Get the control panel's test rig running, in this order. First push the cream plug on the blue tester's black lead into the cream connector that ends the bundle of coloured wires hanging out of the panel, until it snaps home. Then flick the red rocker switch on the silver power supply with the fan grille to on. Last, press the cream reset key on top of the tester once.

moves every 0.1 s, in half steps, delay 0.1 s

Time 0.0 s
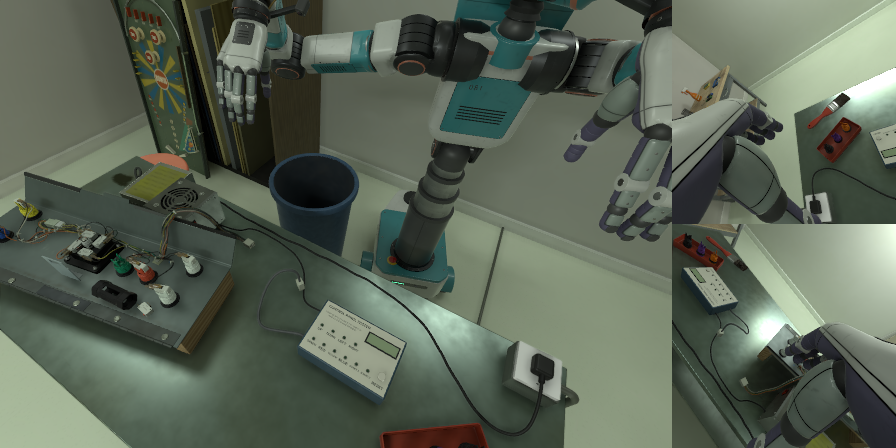C549 R465578391500600500482500402093t515490622i521603619m504605623r487605619l472601598e472585474 L568550306500600500518500598093t515510622i521397619m504395623r487394619l472398598e650530345

hold
R500504500e499510494 L500504500e497514495
R500514500e498530483 L500516498e491540486
R500530498e497550475 L500532498e488564479
R500542498e498564471 L500544498e487578477
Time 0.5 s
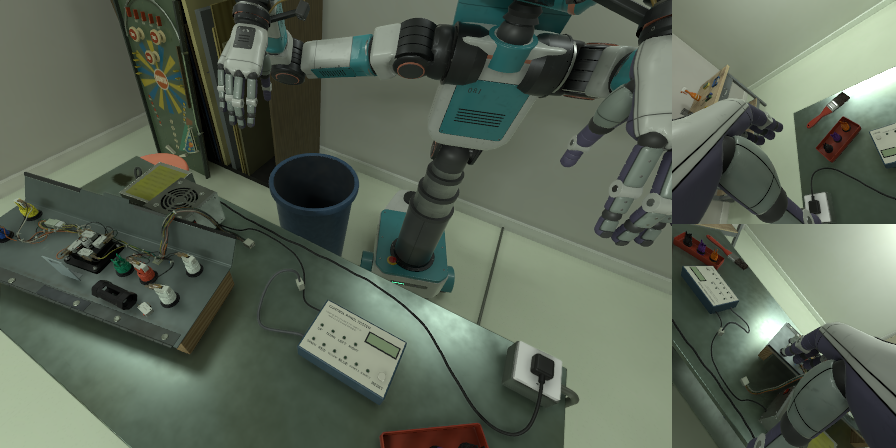C549 R465580391500600500482500402093t515490622i521603619m504605623r487605619l472601598e472588472 L568553306500600500518500598093t515510622i521397619m504395623r487394619l472398598e649534344

R500550500502500500500e500572471 L498552498e485584474
R500556500e504574474 L498558500502500500500e485586474
R500552500e505568479 L500554500e488576479
R500540500e502554482 L502540500e489560483
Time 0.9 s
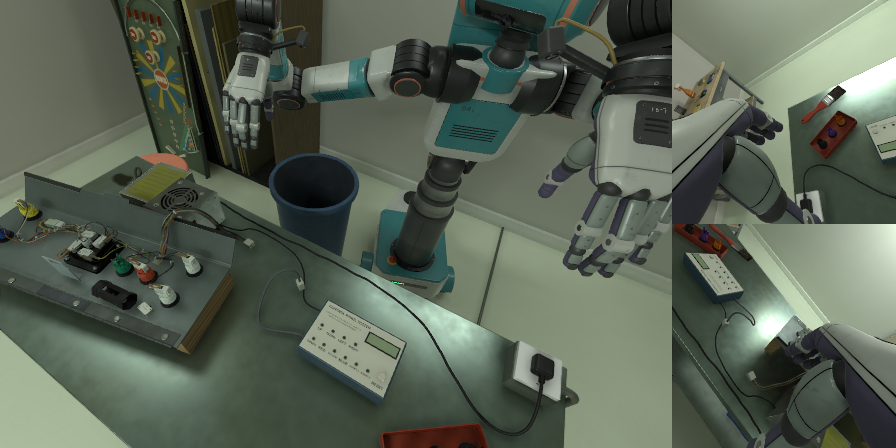C549 R465593390500600501482501402093t515490622i521603619m504605623r487605619l472601598e472604467 L568565305500600501518499598093t515510622i521397619m504395623r487394619l472398598e646553338

R500536500e500548484 L502534502e489554485
R500538500e500552484 L500538502e489558483
R502540500e500554482 L500542500e487560483
R502540502e500554480 L500538500e486560482
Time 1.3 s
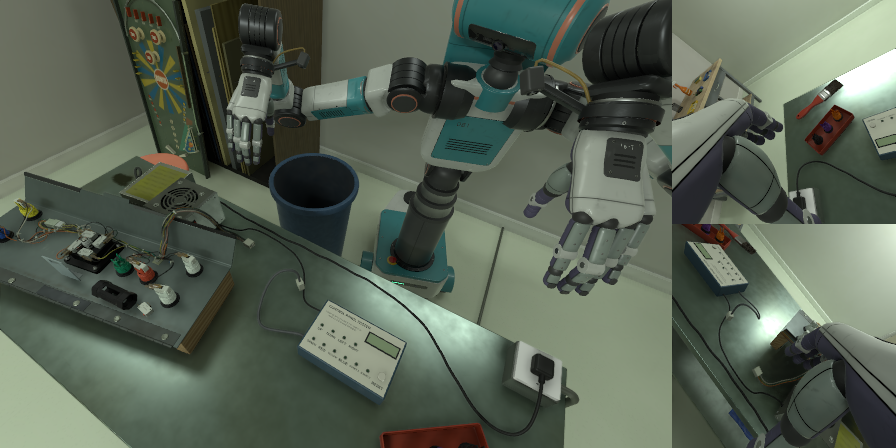C549 R465602390500600501482501402093t515490622i521603619m504605623r487605619l472601598e473616463 L568574305499600501518499598093t515510622i521397619m504395623r487394619l472398598e644567334

R500538502e501554478 L502536502e487556483
R500534502e499550477 L501532504e495542487
R502522502498500500500e495542476 L501520504498500500500e498526489
R501508504e495524478 L501506504
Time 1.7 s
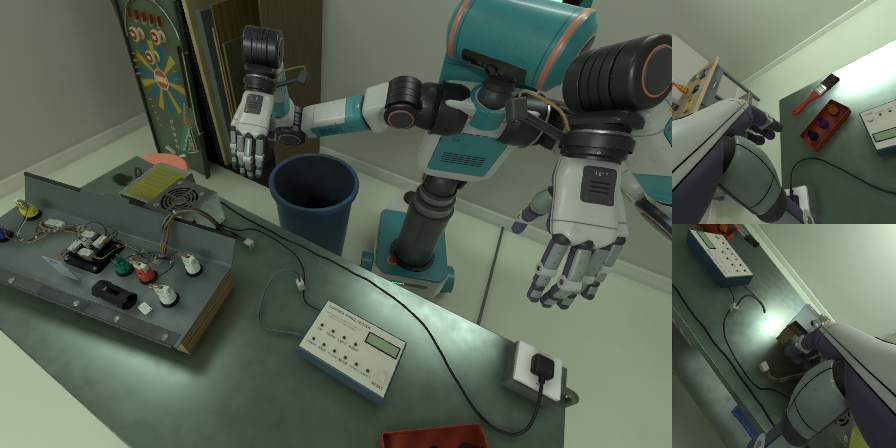C549 R465610390500600501482501402093t515490622i521603619m504605623r487605619l472601598e473628458 L568582306500600501518499598093t515510622i521397619m504395623r487394619l472398598e642579331

Re498510491 L501498504
hold
hold
hold
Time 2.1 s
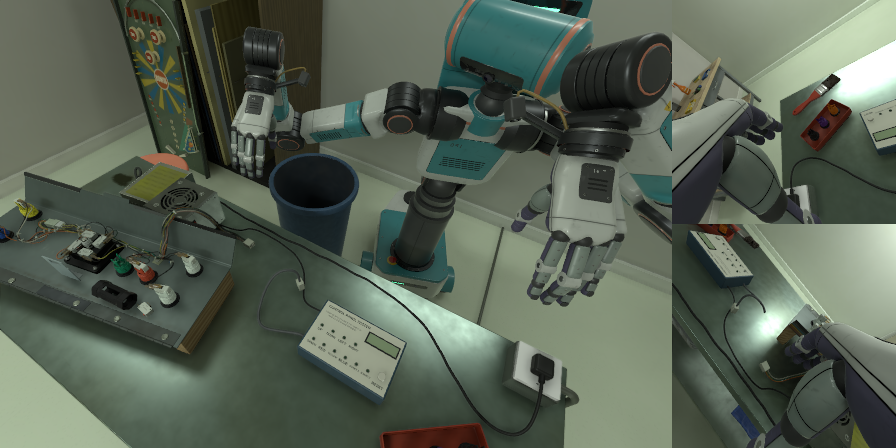C549 R465610391500600500482500402093t515490622i521603619m504605623r487605619l472601598e472632455 L568582307500600500518500598093t515510622i521397619m504395623r487394619l472398598e641580330

hold
Lm500502500
Li498500500m500520500r500511503l500503501
Li496500500m500543492r500534501l501519506
Li495500500m502560473r502562482l505547501
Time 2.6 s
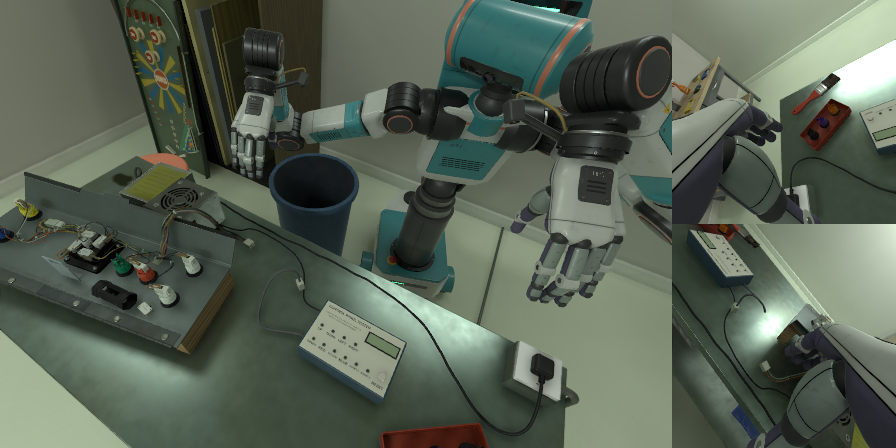C549 R465610391500600500482500402093t515490622i521603619m504605623r487605619l472601598e472632455 L568582306500600500518500598093t515510622i520397619m504406623r487400621l472400599e642580330

Lm502547468r503562461l509562479
Lm502525476r504538463l509549471
Li499500500m501508489r503514473l507525472
Lm500504492r500502490l503507485
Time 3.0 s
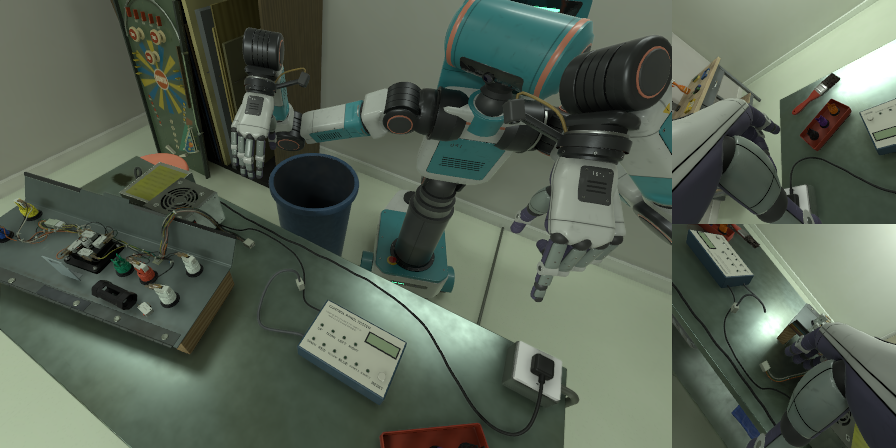C549 R465610391500600500482500402093t515490622i521603619m504605623r487605619l472601598e472632455 L568582306500600500518500598067t515510622i516397619m506460593r491466587l480464582e642580330

Lr501502493l502501494
Rm500498500 Lr500501497l501501496
Ri498500500m500480500r500490503l500497501
Ri496500500m500457492r500466500l501481506 Lr500501499
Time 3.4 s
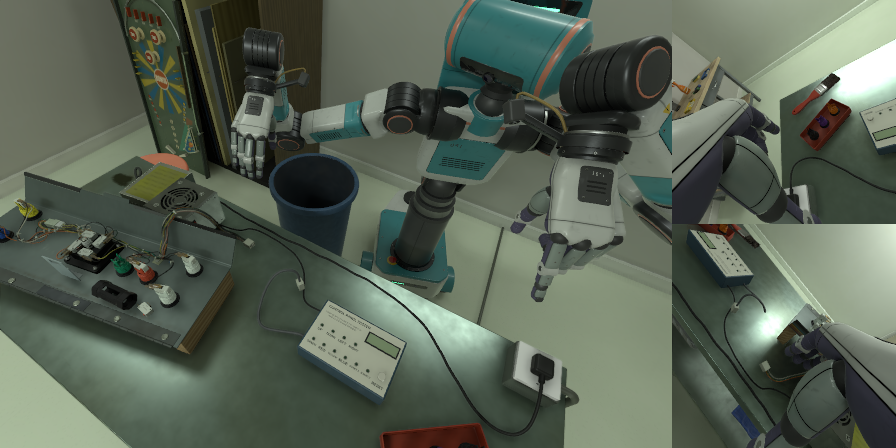C549 R465610391500600500482500402093t515490622i521603619m504604623r487605620l472601598e472632455 L568582306500600500518500598065t515510622i516397619m506463587r491468579l481468571e642580330

Ri495500499m502440473r502438482l505453501 Lr500501499
Rm502453468r503441465l509438479
Rm502475476r504460459l509451471
Rm501492489r503484472l507475471
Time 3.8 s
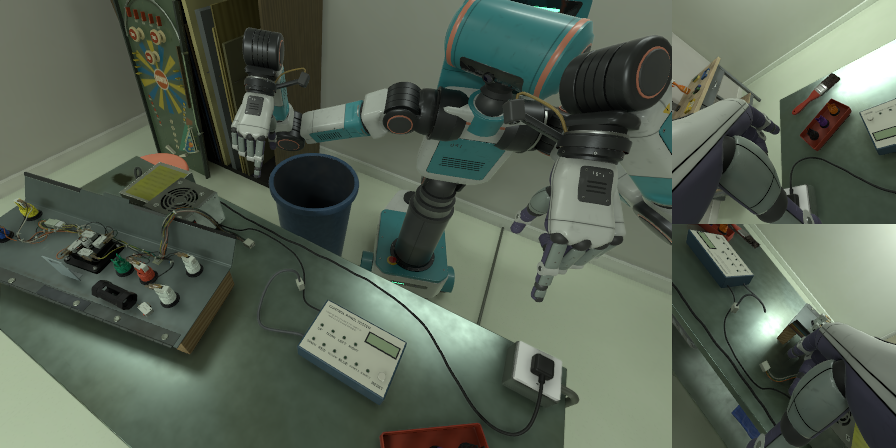C549 R465610391500600500482500402068t515490622i516603619m506543598r490541599l477546594e472632455 L568582306500600500518500598065t515510622i516397619m506463587r491469578l481468570e642580330

Rm501496492l503494487
Rt500501500i500499500r500498495l502498493 L500500500t500499500
R500502498t500504500i499496501m500498496 L493504503500502500500t500496500i500504501e506494501
R497504495500502500500t500508500i499494502e501498506 L482512506502506502500t500492500i500507502e505486503
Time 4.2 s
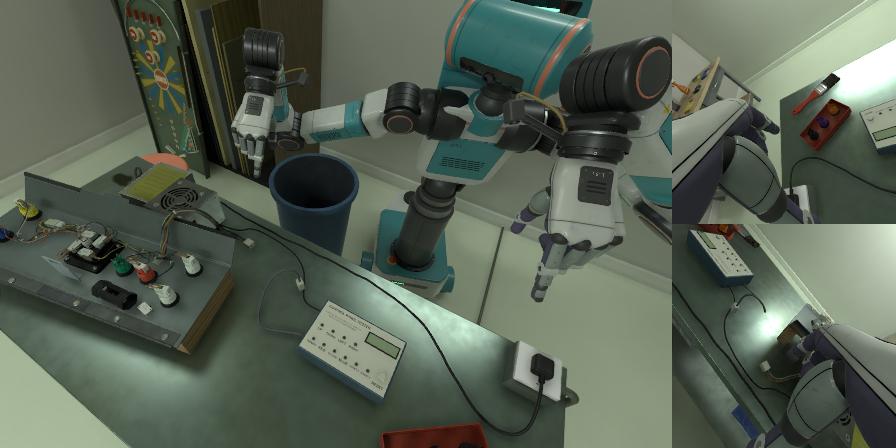C549 R465610391500600500482500402064t515491622i516603619m507537587r491531579l481533573e472632455 L568583306500600500518500598064t515510622i516397619m506463587r491469578l481468570e642580330

R494506490498506498500t500510500i499491503r500500499e501494513 L465522511502510502500t500490500i500509503e501486504
R493510486498508498500t500511500l501500499e503494515 L448534513503514505500t500489500i500507502e493488503
R488516479498510498500t500511500i500492502e502492517 L432546518505518505500t500489500i500506502e489486504
R486520472497514495500t500511500i500492502e502488519 L424552520506522508500t500488500i499507501e480488506
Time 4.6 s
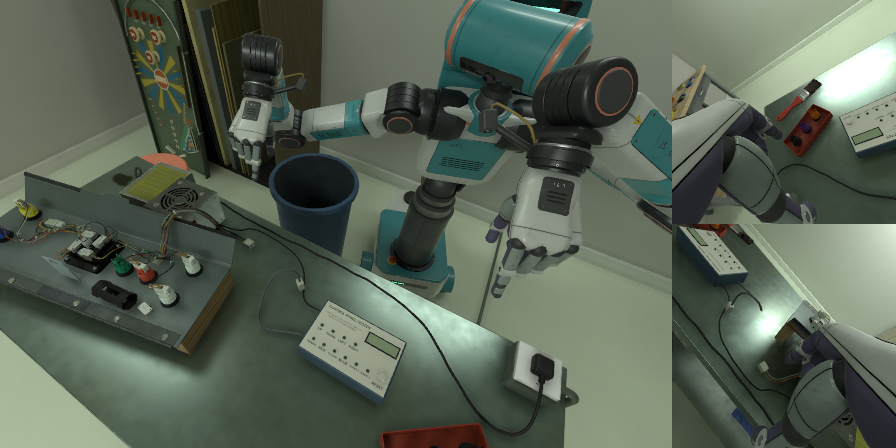C549 R464612388501600500478500403048t515502622i515594621m506536587r491531578l481532571e472631458 L558589309497600502527498596048t515498622i516406621m506463587r491469578l481468570e641577330

R481524467497516495500t500510500i500490502e501490515 L419554521506524508500t500490500i499509501e469510501
R480526463497518495500t500507500i500489501e501496506 L420554519506522508500t500493500i500511501e458530497
R480528461497520493500t500506500i500489501 L419556521506522508500t500495500i500509501e451540497
R480528463495520493500t500504500i500489500 L419554521506524510500t500496500i500509501e451538499
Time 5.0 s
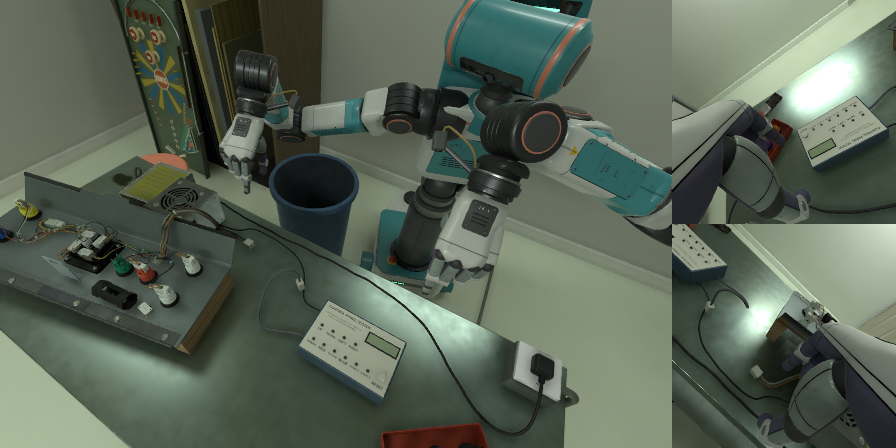C549 R460618380506600498465500406031t515513622i515582623m506536587r491531578l481532571e472629461 L540601313494599508543495590032t515487622i515416623m506463586r491469578l481468570e634579331

R480528463495520495500t500504500i500492500 L419554521506524510500t500496500i500508500
R480528461497520495500t500505500 L419554521506522508500t500495500i500509500
R480528463497518495500t500507500 L419554521505522507500t500494500i500506500e449532509
R481530465497518495500t500504499i500490499m500500499r500500499 L421554521504522509500t500493500i500504500e459510511
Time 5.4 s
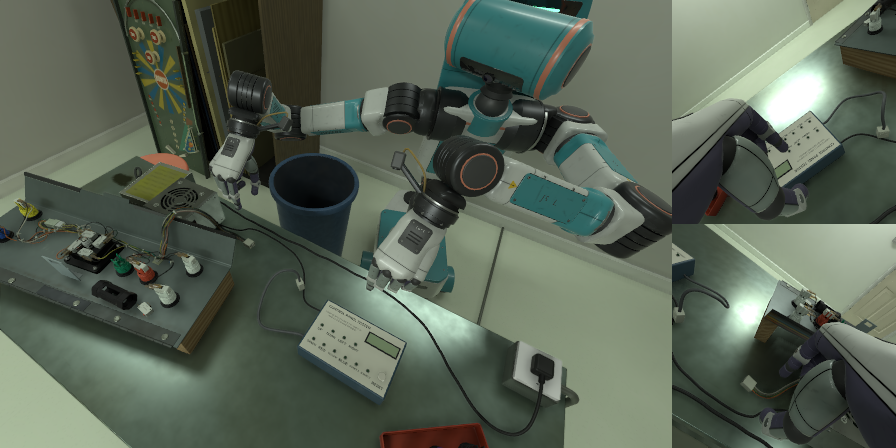C549 R455625371510599494451500413021t515518622i515573623m506536587r491531578l481532571e472628459 L522614318490598515559494581022t515482622i515427623m506463586r491469578l481468570e623588331

R486534470497514495500t500496500i500499500r500500499 L421554521506522510500t500498499i500509499r500500499e458492515
R493536478497510497500t500497500r501500500e505514495 L419552521506522508500t500502500i500501500e451486520
R497536487498506498500t500501500r500500501 L426554520505520507500t500499500e448496521
R502534492t500505500m500500501r500500501 L435556516505518507500t500494499i500503499e451518520
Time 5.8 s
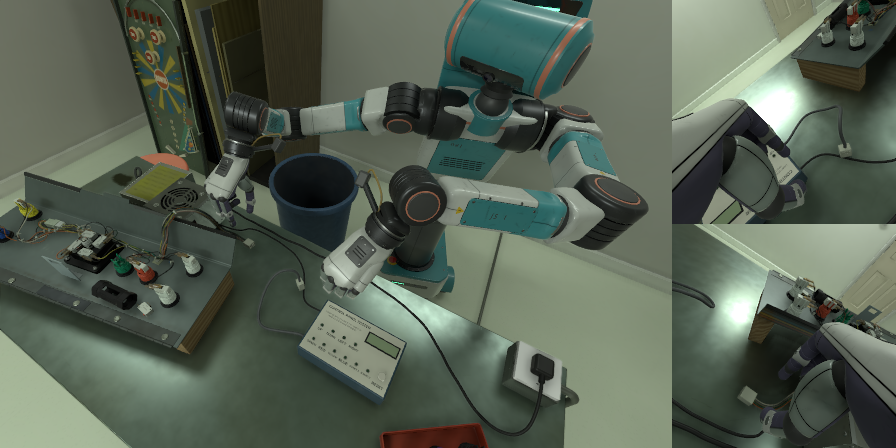C549 R452633365512599491443500418020t515518622i515570623m506536586r492531578l482532570e471628458 L504626323488597521572494569016t515479622i515432623m506463586r491469578l481468570e612587335

R503530495r499500500 L451554516503512505500t500496500i500498500
R503530497 L470556516i500499500
R502520498r500500499 L484544515500500502500
R504512499 L492532510
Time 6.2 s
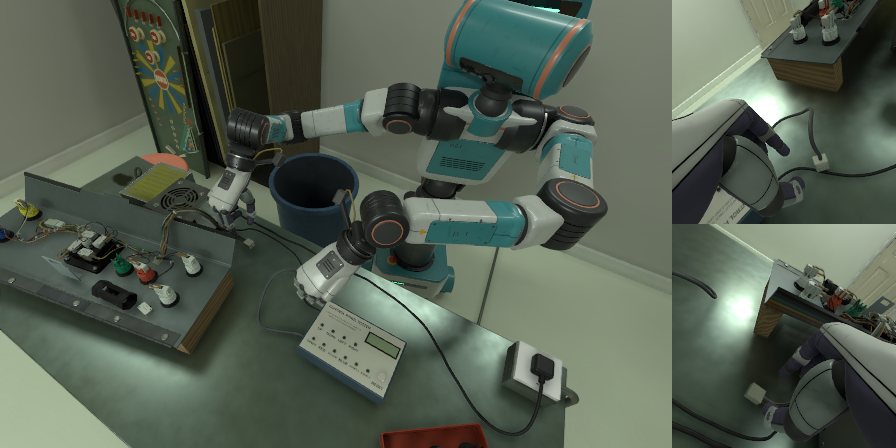C549 R453640364512599491443500418016t515523622i515571623m506536587r491531579l482532570e473631459 L494638327487596524577494563013t515475622i515431623m506463587r491469578l481468570e602593339

R502506500 L497518505
hold
hold
hold
hold
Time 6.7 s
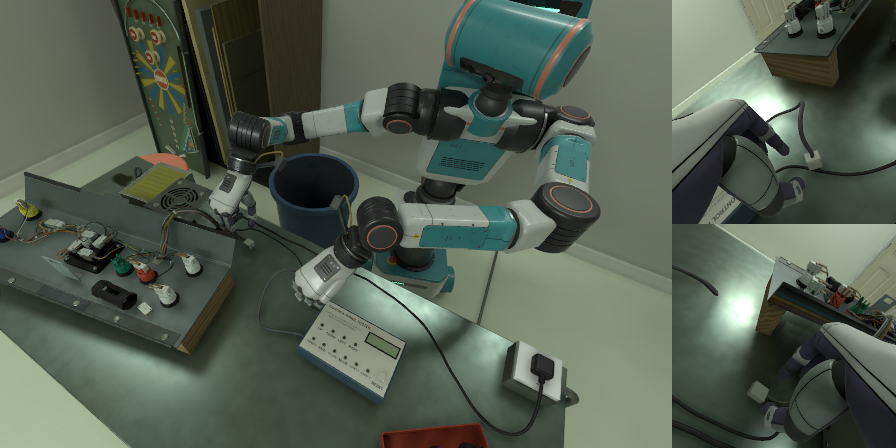C549 R453641363512599491443500418016t515523622i515571623m506536587r491531578l482532570e474632460 L494642328487596524577495564013t515475622i515430623m506463587r491469578l481468570e602596339

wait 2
R502498500
hold
L500496500
R500498500
hold
R502502500 L499502504
R503510497 L494508507
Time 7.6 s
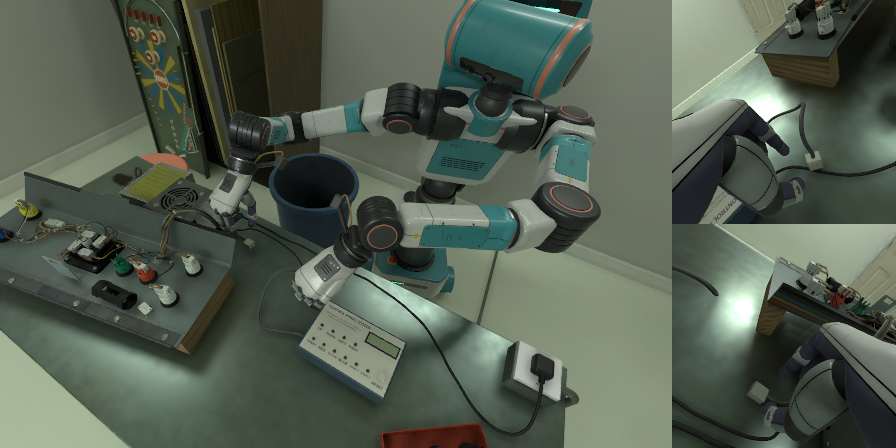C549 R453641363512599491443500418016t515523622i515571623m506536587r491531578l482532570e473632460 L494641328487596524577495564013t515475622i515430623m506463587r491469578l481468570e602596339

R505520495498502502500 L487514511
R506528493 L482520516502500500500
R508532494t500503500i500496500 L484520517t500498500i500502500
R506526493t500505500i500494500 L489518514t500495500i500505500
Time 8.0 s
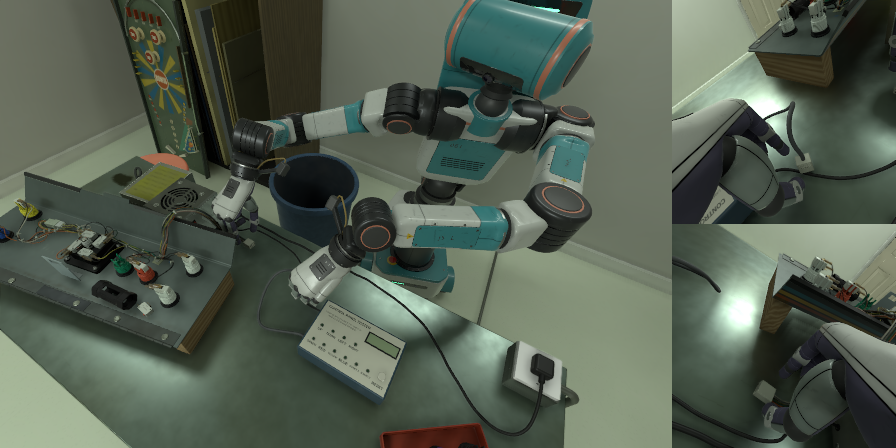C549 R454645362512599490442499418016t515523622i515571623m506536587r491531578l482532570e475634460 L491645330487596525577494563013t515475622i515430623m506463587r491469578l481468570e599598341

R505518497t500505500i500493499 L491512512
Rt500505500i500494499 L496504507t500495500i500505499
R502502500t499504500 Lt500496500i501505499
Rt500504500i500500501 Lt500496500i500503500
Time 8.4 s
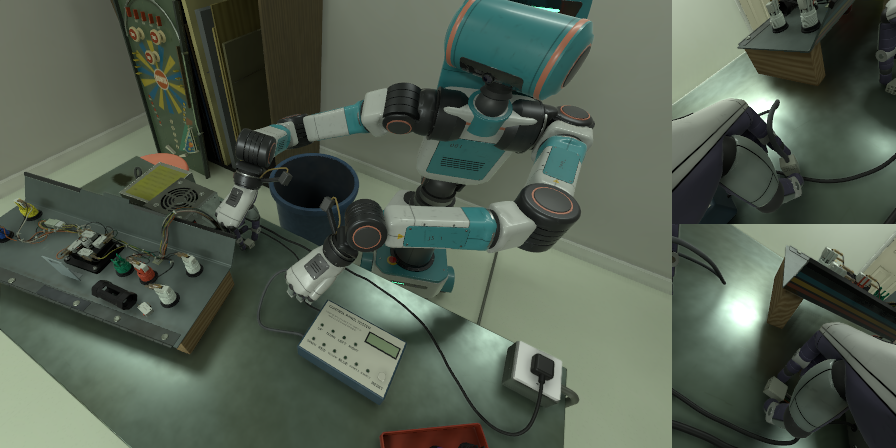C549 R455649361512599490442499418007t515528622i515564622m506536587r491531578l482532570e476635461 L489648333487596525577494563006t515470622i516435623m506463587r491469578l481468570e597599342

Rt500504500 Lt500496500i500499500
Rt500505500 Lt500496500
Rt500505500i500498500 Lt500496500i500501500
Rt500505500i501496499 Lt500496500i501504499
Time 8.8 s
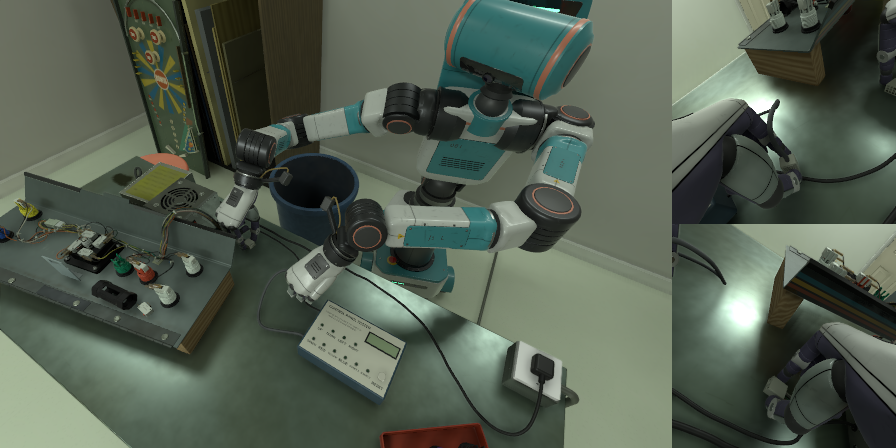C549 R455649361512599490442499418003t515532622i516564623m506536587r491531578l482532570e476635461 L489647333487596525577494564001t515466622i516437622m506463587r491469578l481468570e597599342

Rt500500499i500499500 Lt500496500i501505499
R500500500t501506497i501494499m500499499r500500499 Lt500499500i500501500
Rt501514494i502487497m500498496r500499496l501500497 Lt501492497i501507499m501501498r500501498l501500499
Rt502520492i503480494l502499496 Lt501485493i502515496m501502496r500501496l502501496
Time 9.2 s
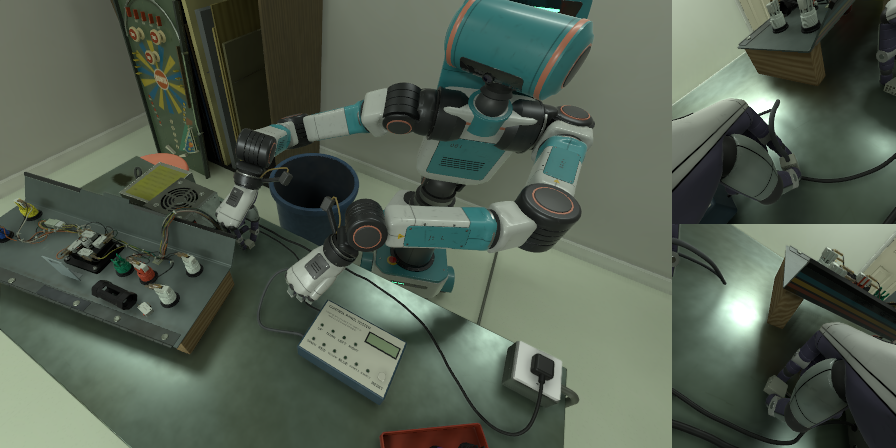C549 R455649361512599490442499418001t515533622i516564622m506536587r491531578l482532570e476635461 L489647333487596525577494564000t515464623i516438622m506463587r491469578l481468570e597599342

Rm500498496r500499496 Lt502481491i503520494m501502496
Ri503481494m500498496r500499496l502500496 Li503518494m500502496r500501496l502501496
Rm501498496r500499496l501499496 L500496500502498500500t502480492i503519494m500502496r500501496l502500496
R500496500m501499496r500499496 L500492500506496501500m500502496r500501496l501500496
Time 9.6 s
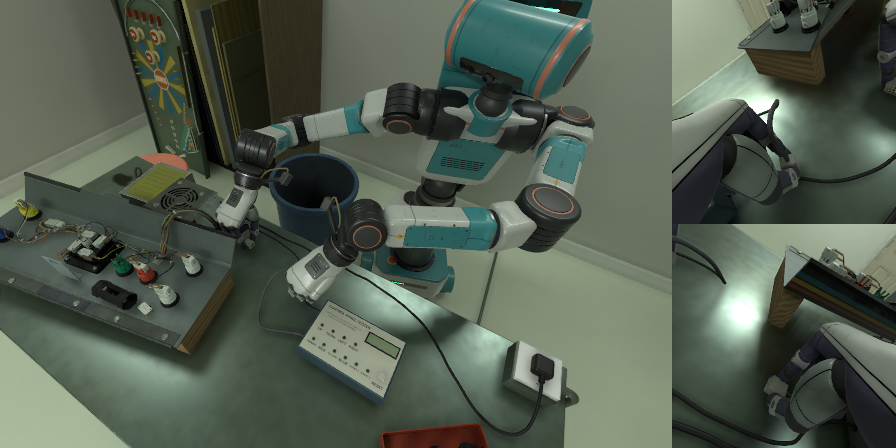C549 R455649361512599490442499418000t515535621i516561622m506534582r492530574l483531566e476635461 L489647333487596525577494564000t515462622i516440622m507465583r491470575l483469566e597599342

R500492500m500499496r500499496l501499496 L500484500512490501500m500501496r500501496l501501496
R500490500500502500500m500499496r500499496l501500496 L502476498518484500500m500501496r500501496l501501496
R500488500m500499496r500499496 L500474498524480501500i503517494m500501496r500501496e498488502
R502486500500500502500m500499496r500499496l500500498 L500478500527478500500t503479491m500501496r500501496
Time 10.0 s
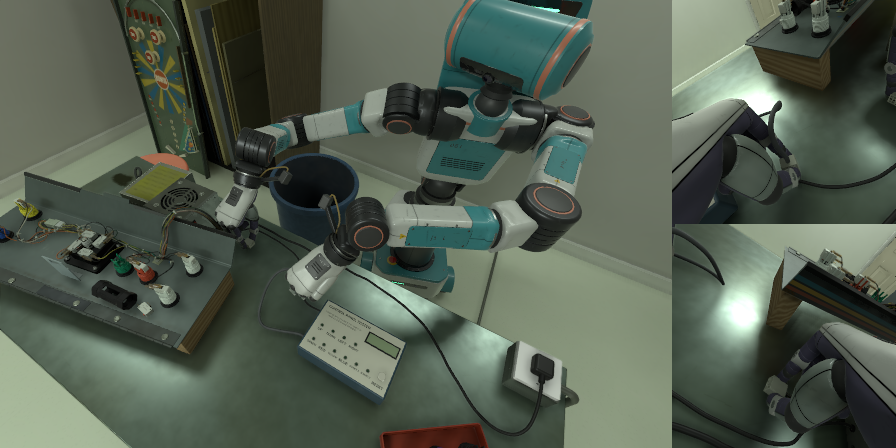C549 R455648361512599490442499419000t515534622i516561622m507532577r492529570l483530561e475635461 L489644333484593532572489568000t515463622i516442622m507467578r492471570l484470561e597599342

R502482500500502502500m500499496r500500496l500500498 L497486503527478500500m500501496r500501496l500499499
R502480500500502502500 L495494505526478502500m500501496r500500496l500499499
R504480499500502502500m500500497r500500497l500501499 L495496505528478502500
R507482497499502504500 L494496507528478502500m500500497r500500497l500499499
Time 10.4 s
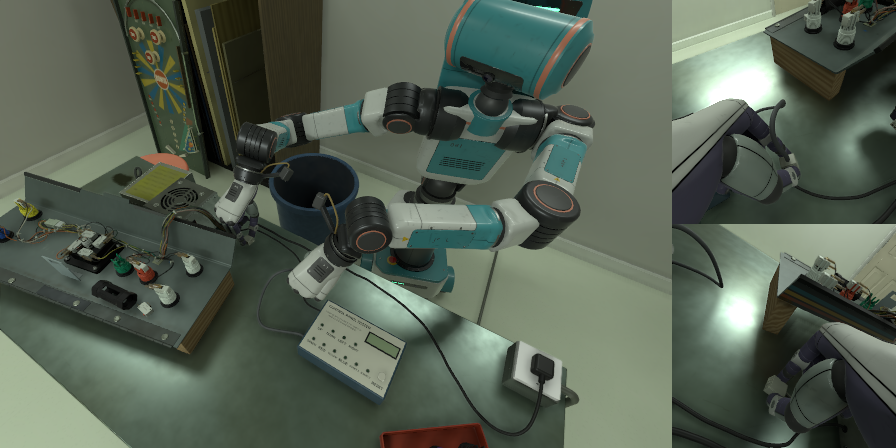C549 R455645361510599490441498420000t515534622i516561622m507531573r492529566l483530558e474633460 L488641334476585548560474576000t515462622i516440622m507468574r492472567l483470558e596598342

R509484496499502504500m500501498r500500497 L497496505527476500500
R512486494499504504500 L497498505527476500500e498500500
R512488492499504504500 L497498505526478502500m500499499r500499498e500494498
R512490492501504504500 L497498505526478502500
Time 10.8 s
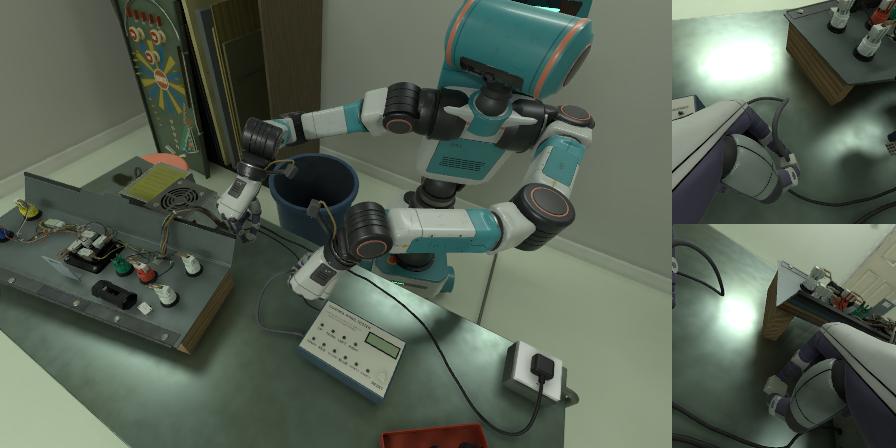C549 R457642360508599489439496421000t515534622i516561622m507532571r492528564l483531557e473632459 L486640335466573560546457578000t515462622i516440622m507468571r492472565l483469557e596600343

R513490495501504504500 L496496507529478500500
R513490495499502504500 L496498507529478500500
R512490492499502504500 L496498507526476502500
R512490492499504504500 L496496507526476502500e507506495
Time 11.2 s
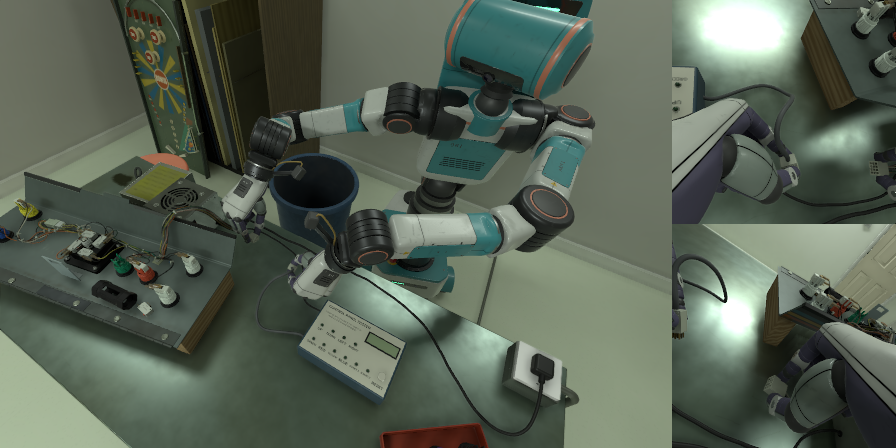C549 R459640358504599489437494423000t515534622i516561622m507532570r492528564l483531557e472630458 L485639337455559567533441574000t515462622i516440622m507467570r492471564l483469556e596601343

R514490493499504504500 L496498507529478500500e505504497
R513490495499504504500 L496498507529478500500e505502497
R512490492499504504500 L496498507526478502500e510498494
R512490492499504504500 L496496509526478502500e510500494
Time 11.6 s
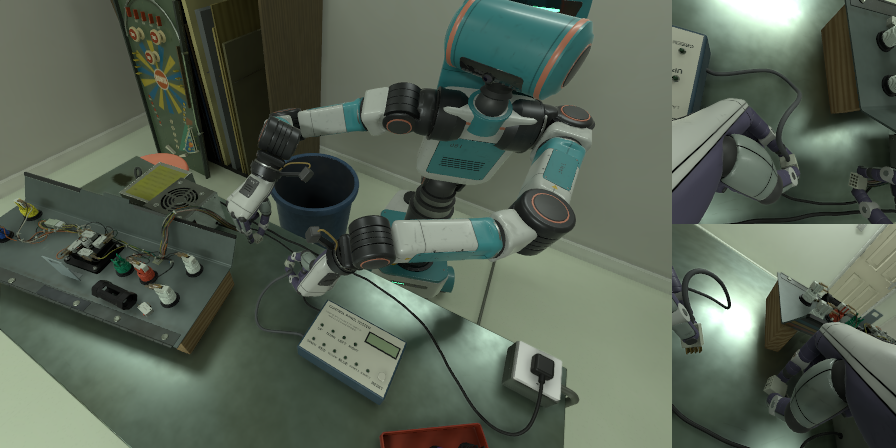C549 R462638357501599488435492425000t515534622i516561622m507532570r492528564l483531557e470628456 L483638339442544569521426564000t515462622i516440622m507467570r492471564l483469556e597603342

R512490494t503519493m500500499 L496498509529478500500
R513488495499502504500 L496498509529478500500
R514490493499504504500 L496496509527476500500
R512492494501504504500 L496498509526476502500
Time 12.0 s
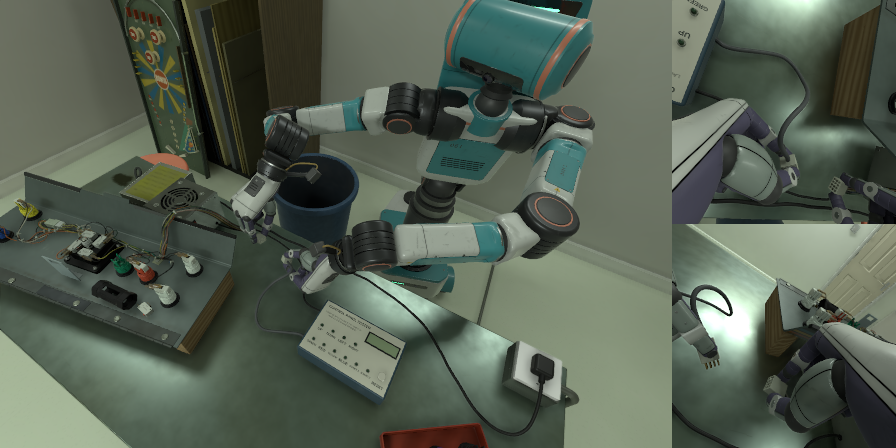C549 R465636355498599488433489426000t516535622i516561622m507532570r492528564l483531557e469625454 L482637340430529565511414550000t514462622i516440622m507467570r492471564l483469556e599604341

R509492496 L496498509528478502500t505480491r500500498
R507494495500502502500 L496498509529478500500
R505494497 L495496511527478500500
R504496499 L495498513526478502500
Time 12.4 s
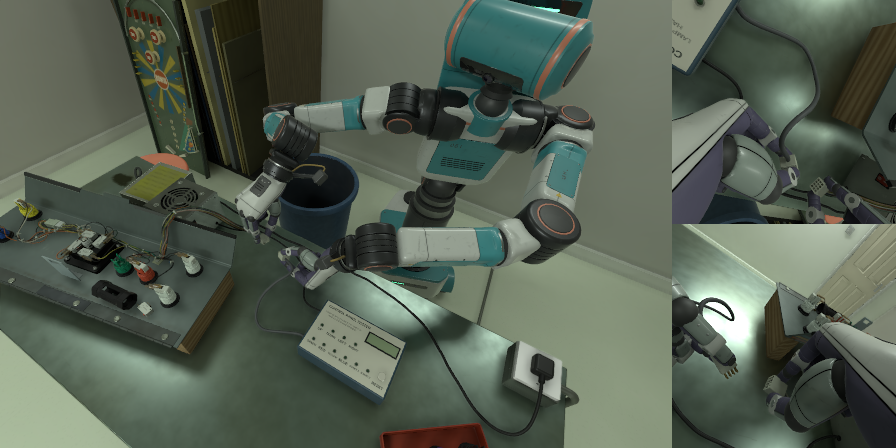C549 R467634354495599488432488428000t516535622i516561622m507532570r492528564l483531557e467622452 L480637342419515556504405532000t514462622i517440622m507467570r492471564l483469556e601607340

L493498515526478502500e507504497
L488500516524480501500
L489500514518484500500
L493502511512490501500
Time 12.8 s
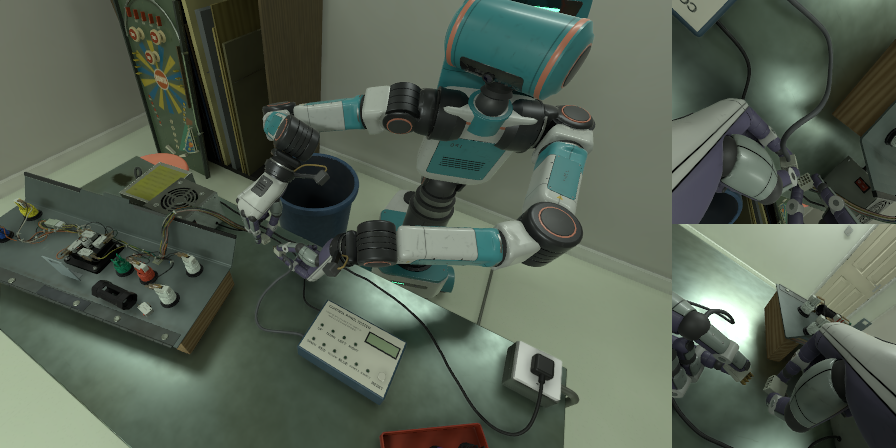C549 R467634354495599488432488428000t516535622i516561622m507532570r492528564l483531557e467621452 L478636345410504544502401513000t514462622i517440622m507467570r492471564l483469556e602608340

L497498505506496501500
hold
Lt506479490
hold
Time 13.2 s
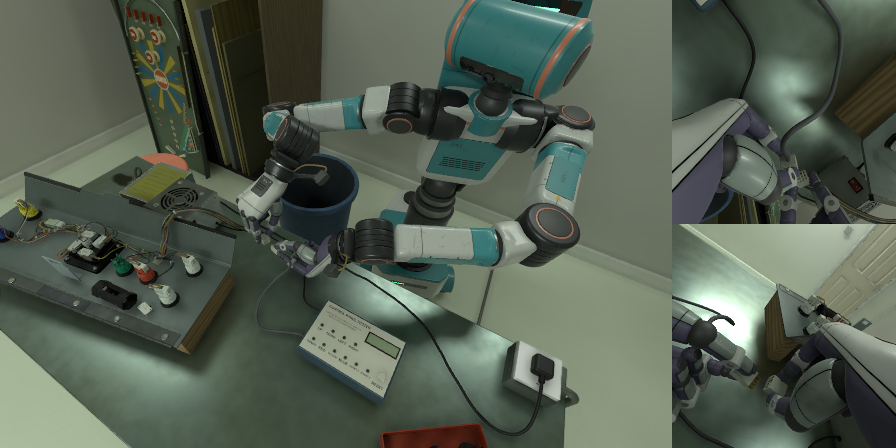C549 R467634353495599488432488428000t516535622i516561622m507532570r492528564l483531557e467621452 L477636346408502540501400507000t514462622i517440622m507467570r492471564l483469556e602609340

hold
hold
hold
R502498500500502502500 L500498502503496497500
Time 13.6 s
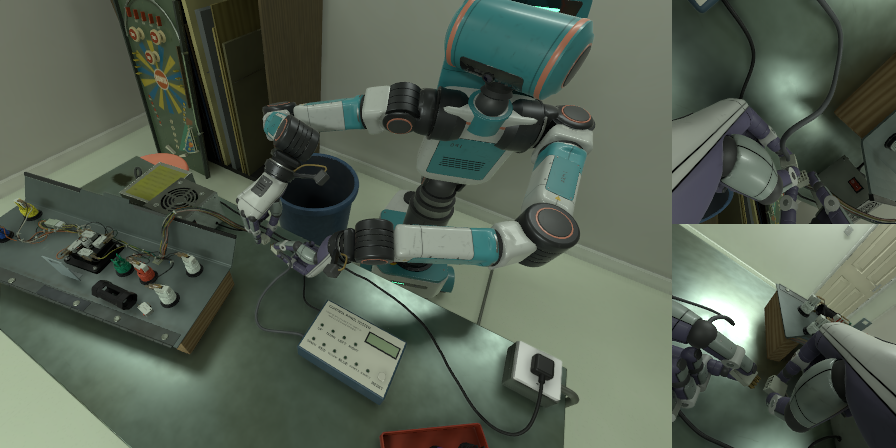C549 R467634353495599488432488428000t516535622i516561622m507532570r492528564l483531557e467621452 L477636346408502540501400507000t515462622i517440622m507467570r492471564l483469556e602609340

R503500503497504503500 L498496502503494495500
R503502503497504503500 L495492505506492491500
R502502502499502504500 L492492506508488490500
R502500500500502502500 L494494507506490491500
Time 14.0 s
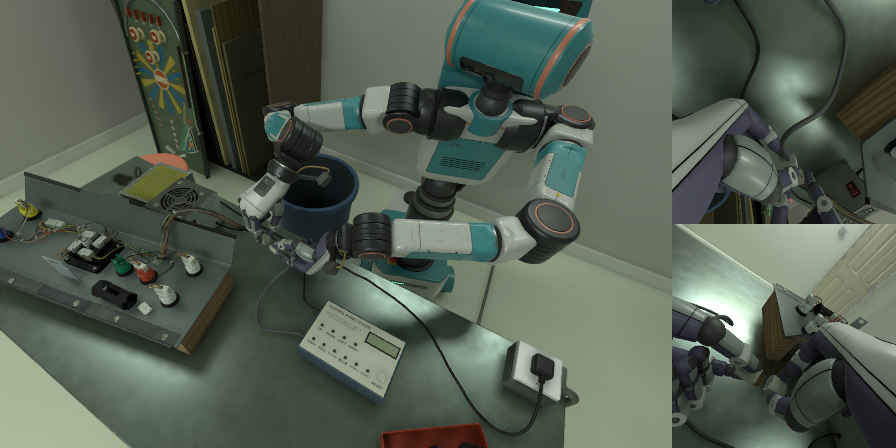C549 R467634354493599486430485430000t516535622i516561622m507532570r492528564l483531557e467621452 L476635346407505535496400503000t515462622i517440622m507467570r492471564l483469556e601607340

L497496503506492493500
hold
hold
hold
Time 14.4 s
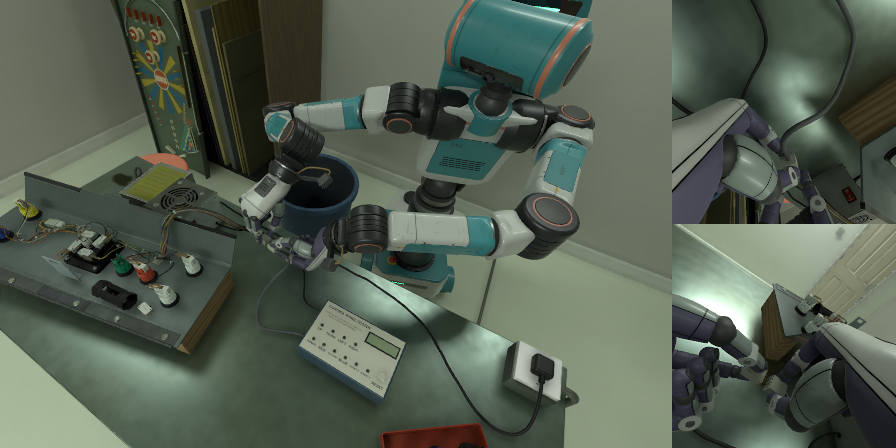C549 R468635354492599486430485430000t516535622i516561622m507532570r492528564l483531557e467621452 L475635347405508531492400500000t515462622i517440622m507467570r492471564l483469556e599604341

hold
L500496502500502502500
R500500500500498498500 L499496504499502504500
L497498505
L497500505
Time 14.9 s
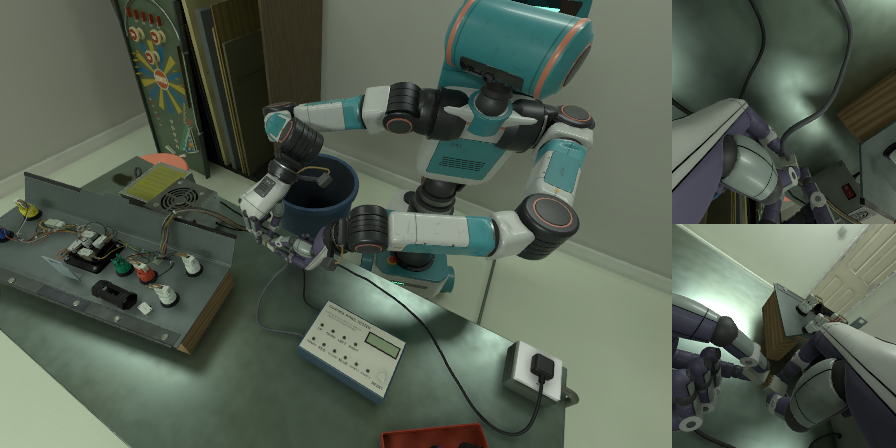C549 R468635354493599487430486430000t516535622i516561622m507532570r492528564l483531557e467621452 L475634347405506532493400500000t515462622i517440622m507467570r492471564l483469556e599604341

L495500505
L494500507t506480490
L494500507
R502498498 L497500505
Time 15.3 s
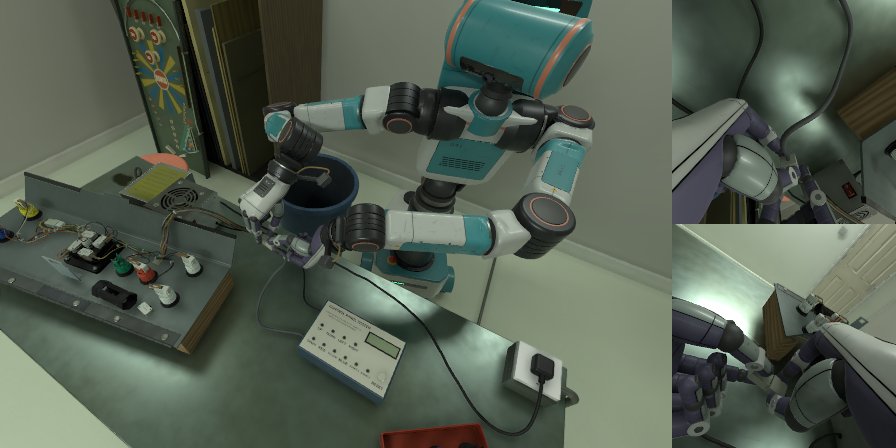C549 R468635354493599487430486430000t516535622i516561622m507532570r492528564l483531557e467621452 L474635348405506532493400500000t516462622i517440622m507467570r492471564l483469556e598605342

R505498497 L497500503
R505498497 L497500505
Rt505518493i503481494
R504498499
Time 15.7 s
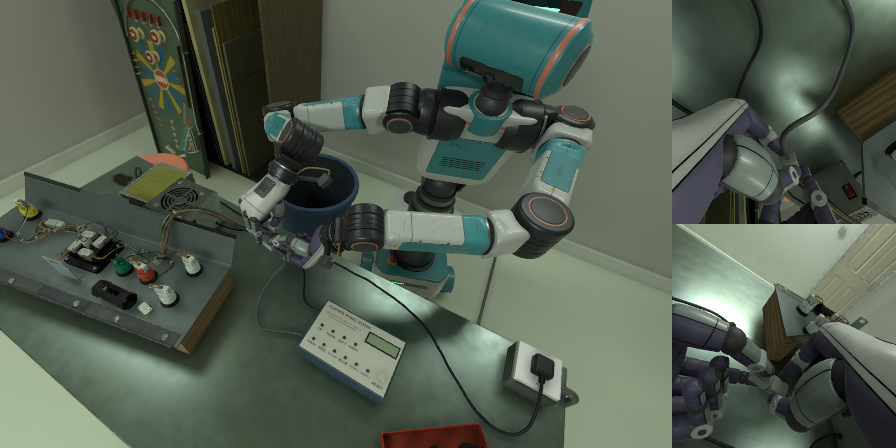C549 R468635353493599487430486430000t514535622i516562622m507532570r492528564l483531557e467621452 L474635348405507531493400501000t517461621i517440622m507467570r492471564l483469556e598605342

hold
hold
hold
hold
Rt505522490i504476491m500500501l501500501 Lt504476488i504523491r499500499l501500501
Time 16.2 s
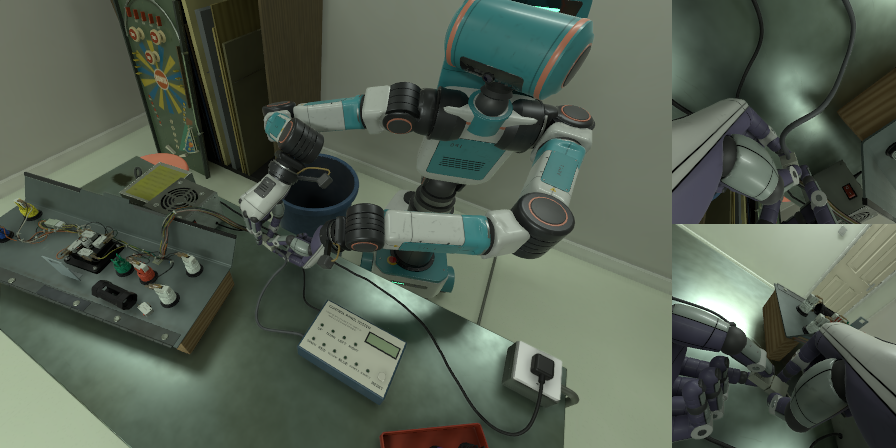C549 R468635353493599487430486430000t515535622i516562622m507532570r492528564l483531557e467621452 L474635348405507531493400501000t517461621i517440622m507467570r492471564l483469556e598605342

R505498497t507536480i507462482m500500502r500501500l501500502 L494498507t506463477i507537481m500500501r499499500l501500502
R507498495t509542472i510455474m500500501r500501499l501500501 L494498509t507457469i510544474
R507496495t509542472i510455473 L493498511r500500499l501500501
R510496494t510542472i511454472m500500499 L491498512i510544473m500500499
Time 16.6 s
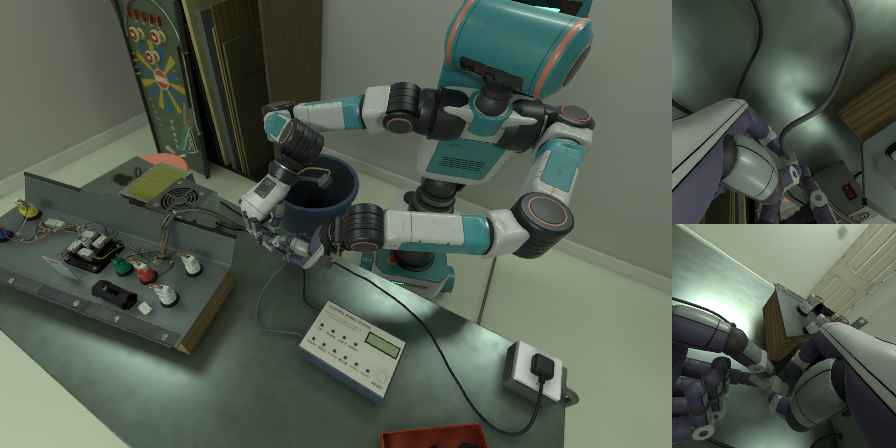C549 R468635353493599487430486430000t514536621i516562622m507532571r492529565l483531557e467620451 L473635348405507531493400501000t517461621i516440622m507467571r492471565l483469557e598605342

R510496494i511453472 L489498514t505459470i510546471
hold
Rt513539474i512451471
hold
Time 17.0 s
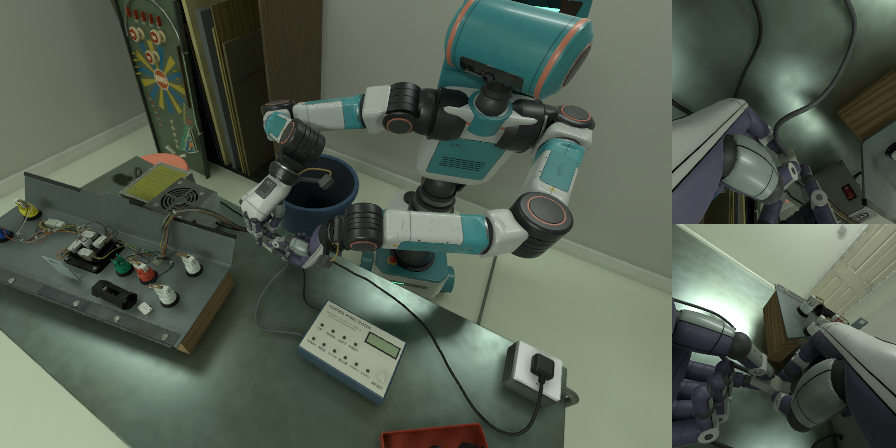C549 R468634353493599487430486430000t512538620i516563622m507532570r492529564l483531557e466619451 L473635348405507531493400501000t518458620i516438622m507467570r492471564l483469557e597605342

hold
R504498499 L495498511
R502498500 L498498508
R500500502 L499496504
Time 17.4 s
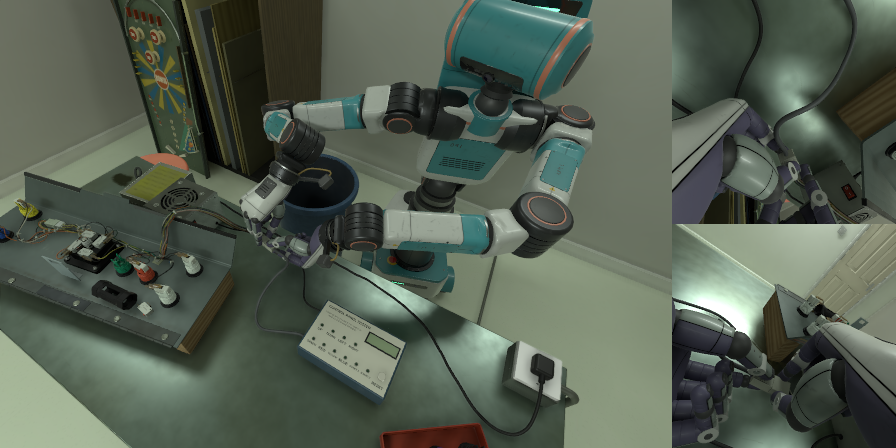C549 R468635353493599487430486430000t513538621i516563622m507532570r492529564l483531557e466620451 L473635348405507531493400501000t518458620i516438622m507467570r492471564l483469557e598605342

R499500504 L502496502
R497500505 L504496501
R495500505 L504496499
hold
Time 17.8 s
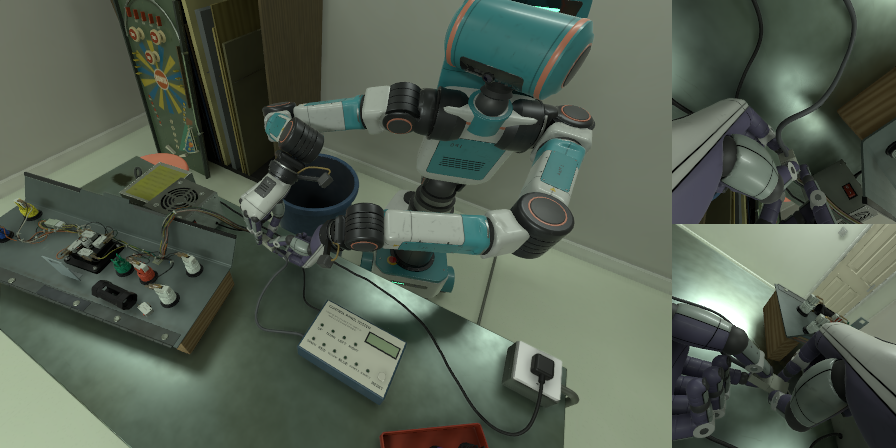C549 R468635354493599487431486429000t515537621i516563622m507532570r492529564l483531557e467622452 L473635348405507532493400501000t517458620i516438622m507467570r492471564l483469557e598605342

hold
R498500502500502500500
hold
hold
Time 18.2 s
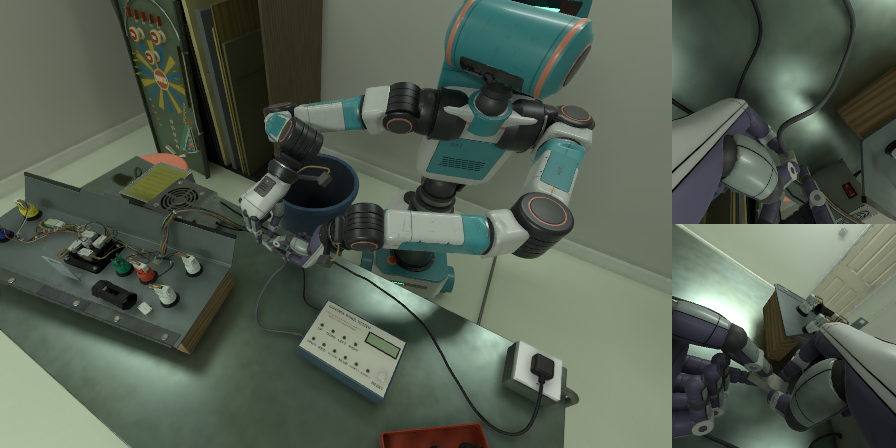C549 R468635354493599486431486429000t516537621i516563622m507532570r492529564l483531557e467622452 L473635348405507532493400501000t517458620i516438622m507467570r492471564l483469557e598605342

Lt504469480i507538481
Lt501488495i502514496r500500499l500501500
Lt500500499i500499500r500500501l500500501
Lt500500499r499500500l500499500
